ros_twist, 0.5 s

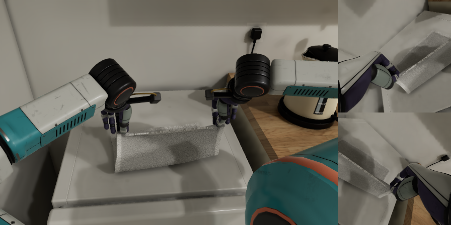R 577 8 131, -5 0 -100, 100 5 -5, 0, tips 17 47 118, 22 58 122, 4 57 122, -12 54 120, -28 56 107. L 562 267 132, -5 0 -100, -100 -6 5, 0, tips 15 -46 119, 21 -54 121, 4 -57 122, -12 -51 120, -28 -53 107. Camera -15 226 603, 80 -11 -58, -11 -99 3

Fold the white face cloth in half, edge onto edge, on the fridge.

right_twist: {linear: {x: 0.083, y: 0.003, z: -0.083}, angular: {x: -0.01, y: 0.04, z: 0.01}}
right_gripper: {position: 0.000}
right_thumb: {thumb_x: 0.000, thumb_y: 0.000, thumb_z: 0.000}
right_index: {index_x: 0.000, index_y: 0.000, index_z: 0.000}
right_middle: {middle_x: 0.000, middle_y: 0.000, middle_z: 0.000}
right_ring: {ring_x: 0.000, ring_y: 0.000, ring_z: 0.000}
right_little: {little_x: 0.000, little_y: 0.000, little_z: 0.000}
left_twist: {linear: {x: 0.082, y: 0.004, z: -0.084}, angular: {x: -0.01, y: 0.04, z: 0.00}}
left_gripper: {position: 0.000}
left_thumb: {thumb_x: 0.000, thumb_y: 0.000, thumb_z: 0.000}
left_index: {index_x: 0.000, index_y: 0.000, index_z: 0.000}
left_middle: {middle_x: 0.000, middle_y: 0.000, middle_z: 0.000}
left_ring: {ring_x: 0.000, ring_y: 0.000, ring_z: 0.000}
left_little: {little_x: 0.000, little_y: 0.000, little_z: 0.000}
